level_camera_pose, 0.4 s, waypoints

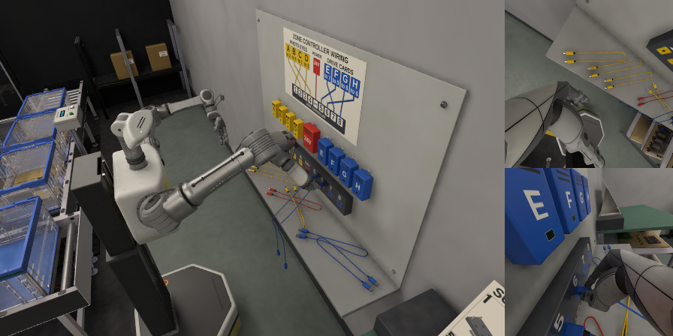R 199 917 1048, 64 74 21, 28 2 -96, 0, tips 17 40 133, 17 64 135, 7 48 68, -11 47 60. L -251 866 1448, 11 38 -92, -24 -89 -40, 104, tips 9 10 133, 25 -112 135, 6 -113 135, -11 -113 131. Base. Camera 1856, -6 60 80, 100 10 0
R550729512564574521528502404000t500500500i500500500m500500500r500500500 L437716612511538408476411460104t500500500i500500500m500500500r500500500 B500500500

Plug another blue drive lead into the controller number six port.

R550729512564574521528503404001t500500499i500501500r500501499 L438716612511538408476411460104 B500499500
